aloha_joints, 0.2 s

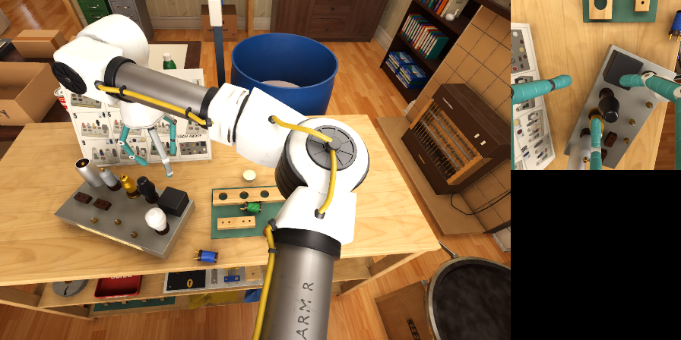R joints 111 49 -97 92 102 -96 -82, 630 -305 186, -1 2 -100, -57 82 2, 72, tips 0 -43 199, 37 22 199, -37 21 200. Torso joints 330. Base. Camera 185 -302 674, 50 -33 -80, -50 -87 4
[1.931, 0.855, -1.695, 1.598, 1.788, -1.667, -1.439, 0.41, 0.000, -0.043, 0.199, 0.037, 0.022, 0.199, -0.037, 0.021, 0.200, 0.330, 0.000, 0.000, 0.000]

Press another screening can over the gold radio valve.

[1.965, 1.058, -1.706, 1.737, 1.782, -1.707, -1.500, 0.42, 0.000, -0.043, 0.200, 0.037, 0.022, 0.199, -0.037, 0.021, 0.200, 0.330, 0.000, 0.000, 0.000]
